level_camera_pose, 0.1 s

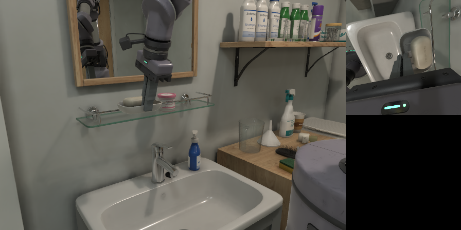R -74 158 712, -19 95 26, -54 -32 78, 3. Camera 500, 0 25 97, 100 1 0
R482540428481595526446468578003

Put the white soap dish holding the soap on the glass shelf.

R480535438481594526446467577000
